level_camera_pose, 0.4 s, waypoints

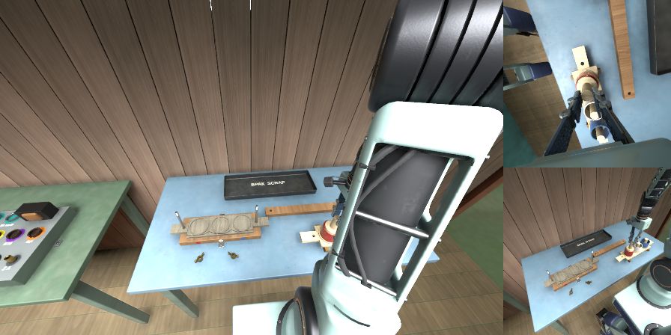R 309 555 353, 0 100 0, -10 0 100, 25. Base. Camera 717, 0 67 74, 100 0 0
R577639338500600500490500600025 B500500500

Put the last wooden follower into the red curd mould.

R577648338500600500491500600015
